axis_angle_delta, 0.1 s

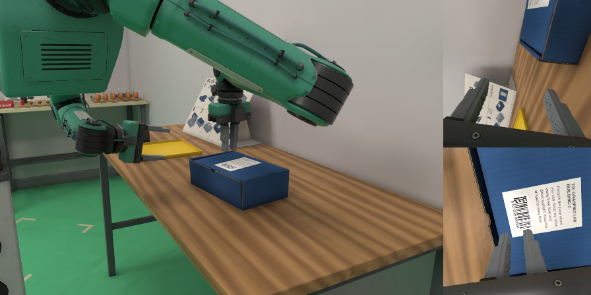R 471 -23 141, 0 4 -100, 100 4 0, 17. L 347 135 132, 98 5 -21, -21 -1 -98, 70. Base. Camera -101 -846 392, 54 81 -25, 83 -55 0

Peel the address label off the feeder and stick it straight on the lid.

right position: 0.8 -4.6 2.0; rotation: 0.99 -0.14 0.02 5.6; gripper: 4.0
left position: 0.0 -0.1 0.0; rotation: 0.99 0.12 0.09 0.1
base: 0.0 0.0 0.0
